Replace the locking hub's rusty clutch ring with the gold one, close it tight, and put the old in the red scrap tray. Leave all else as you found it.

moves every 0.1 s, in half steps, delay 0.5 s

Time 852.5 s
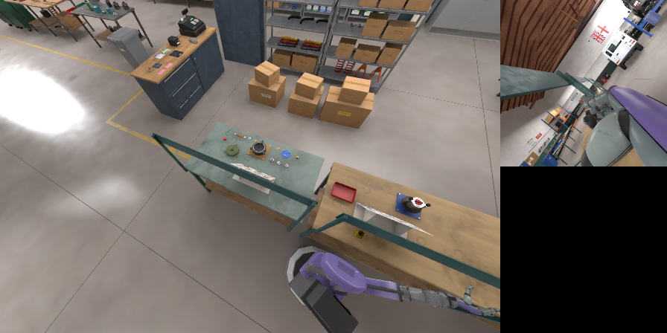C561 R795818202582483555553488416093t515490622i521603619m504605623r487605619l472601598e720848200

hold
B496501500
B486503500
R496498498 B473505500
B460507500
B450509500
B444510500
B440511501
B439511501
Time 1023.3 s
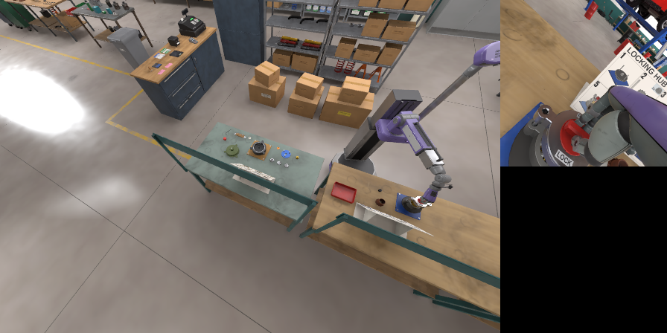C561 R821866354500600500461500408009t515535622i523559622m506558622r492528564l483531557e828816406

R498522504
R499530502
R499528502
R499516502
R498506504
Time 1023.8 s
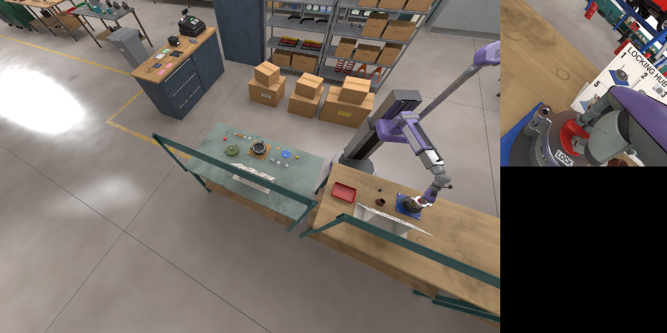C561 R822866354500600500461500408009t515535622i523559622m506558622r492528564l483531557e828817406

hold
hold
Rt501518493i499491498m499491496
Rt500506498i500497499m500497499r500500499l501500500
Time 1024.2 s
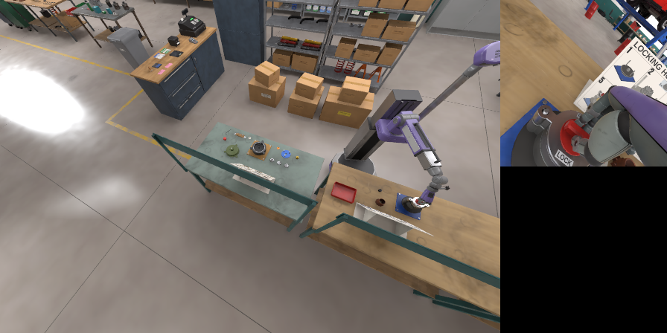C561 R822872354500600500461500408009t515535622i523559622m506558622r492528564l483531557e828822406

Rt500499500i500501500m500501500r500500499l500500499
R498492504r499500500l500500501
R498482504r499500500l500500501
R499468502r500500501
R501442503500494500500t500499499i500501500m500501499r501500500
R505422503500484500500t500495500i500505501m500505500r500500501l500500502
R520440504500474500500t500492500i500509500m500509500r500501506l500500506
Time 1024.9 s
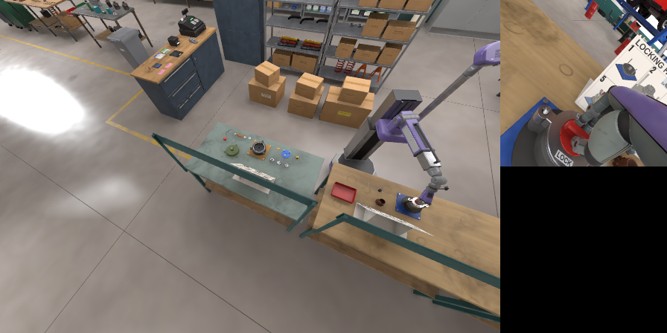C561 R822874354500600500461500408011t515534622i524560622m507559623r492528564l483531556e828823406

R538472505500464500500t500490500i500511500m500511500r499501506l500500505
R562516507498460499500i500507500m500508500l500501509
R579550509499460497500i500504499r500501503l500501505
R588568509501460498500r500501503l500501504
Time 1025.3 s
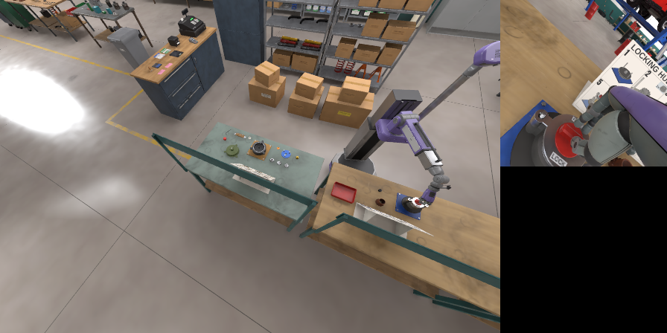C561 R822867354500600500463500407012t515533622i524561623m506560622r492528565l483531557e828817406

R588570509500460500500r500501503l500501502
R590570510500460500500r499501503l500501502
R588570509499460497500r499501503l500501502
R582568508499460497500l500501502
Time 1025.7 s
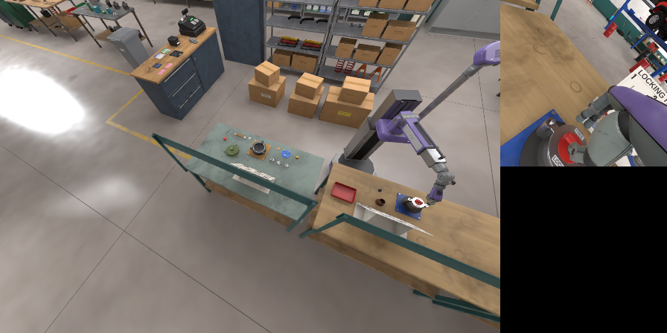C561 R830861355500600500485500401033t515524622i524572624m506571622r492529571l482531563e829812408

R572560510501460498500l500501502
R548546508501460498500
R528532504499460497500l500500501
R508520502499460497500
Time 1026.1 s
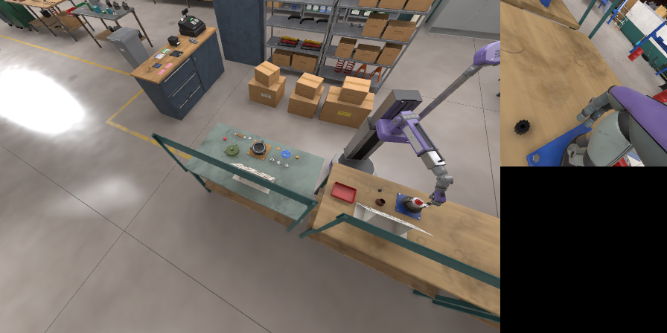C561 R849875356499600500514500401036t515522622i524573623m506572623r492531576l482532567e838824409

R501512503501460498500
R497506501500468500500l501500501
R497502501500478500500
hold
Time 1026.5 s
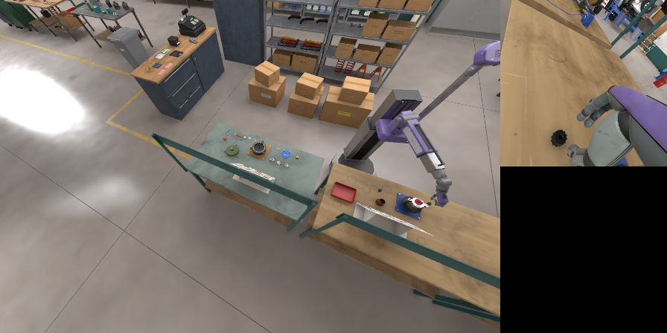C561 R864888358499600500542500409036t515522622i524573623m506572623r491531578l482533569e844834406

R499498502l500500501
hold
hold
hold
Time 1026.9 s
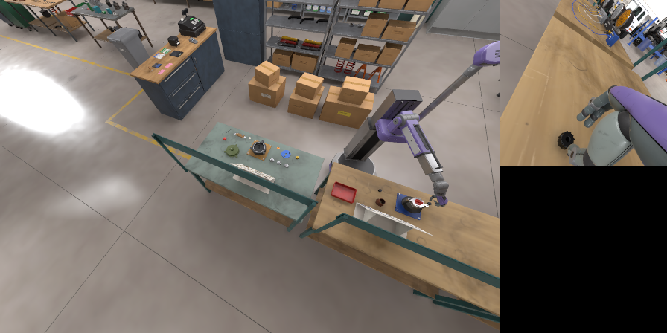C561 R865891358500600500565500424036t515522622i524573623m506572623r491531578l482532569e841837402

R498500504
R498504504
R496510503
R497514501
R497518501
R499522502
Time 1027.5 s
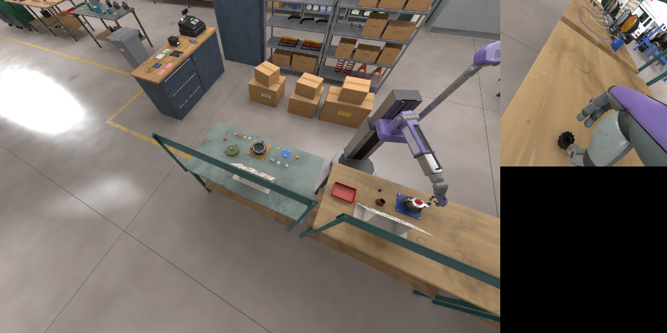C561 R865891358500600500568500427036t515522622i524573623m506572623r491531578l482532570e840838401

R498522504
R498524504
R497522501
R497516501t500501500m500499500
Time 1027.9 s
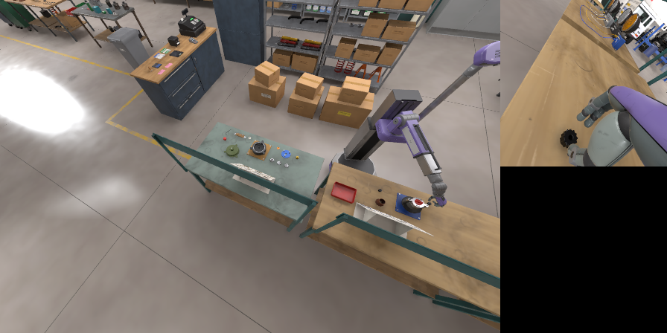C561 R865894358500600500568500427036t515522622i524573623m506572623r491531578l482532570e840839401

R499508502t500505500i500497500m500495500
R499506502t500508500i500493500m500492500
Rt500511500i500490500m500490500
Rt500510500i500490499m500496500
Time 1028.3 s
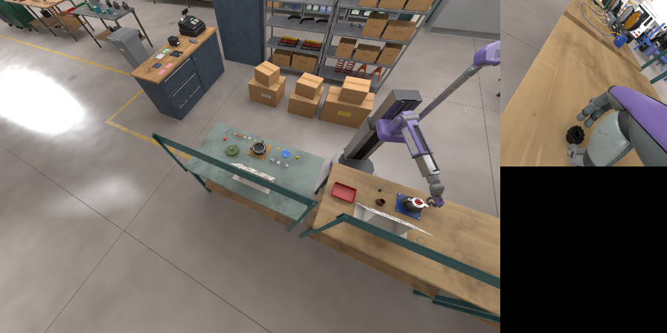C561 R865900358500600500568500427036t515522622i524573623m506572623r491531578l482532570e840844401

Rt500503499i500501500m500499499
Rt501511495i499498499m499494497r501499496l501500498
Rt502515494i498496499m499492497l502499496
Rt501514495i499494499r500499496
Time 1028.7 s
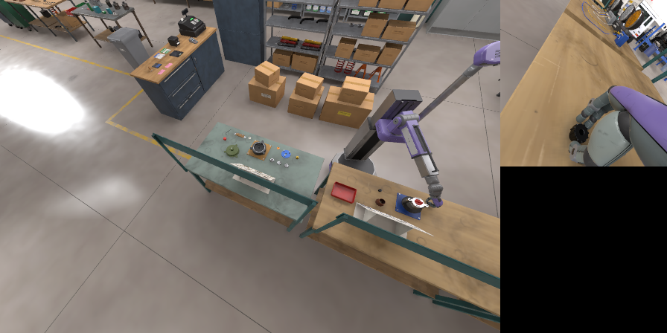C561 R865902358500600500568500427025t515527622i524568623m506567623r491531578l482532570e840846400

Rt501514496i499492499m500490497r500499496l502499496
Rr500499496l501499496
Rr500499496l501499496
Rr500499496l501499496
